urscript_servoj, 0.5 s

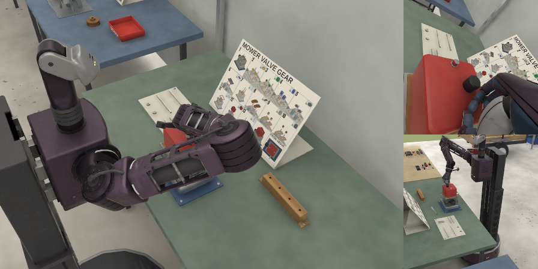R joints 124 32 -122 136 61 -43 73, 381 5 208, 0 0 -100, 70 72 0, 1, tips 15 29 90, 15 47 92, 6 38 52, -8 34 48, -18 34 43. Torso joints 653. Base. Camera -36 -748 1080, 37 61 -70, 86 -51 1
servoj([2.1610, 0.5594, -2.1344, 2.3799, 1.0677, -0.7428, 1.2813])
rq_move(251)
set_thumb([0.015, 0.029, 0.090])
set_index([0.015, 0.047, 0.092])
set_middle([0.006, 0.038, 0.052])
set_ring([-0.008, 0.034, 0.048])
set_little([-0.018, 0.034, 0.043])
set_torso([0.653])
set_base([0.000, 0.000, 0.0000])

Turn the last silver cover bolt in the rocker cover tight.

servoj([2.2748, 0.1455, -2.1123, 2.3427, 1.3347, -1.2714, 2.4242])
rq_move(255)
set_thumb([0.016, 0.036, 0.086])
set_index([0.017, 0.039, 0.087])
set_ring([-0.009, 0.035, 0.047])
set_little([-0.018, 0.035, 0.042])
set_torso([0.652])
set_base([0.000, 0.000, 0.0002])
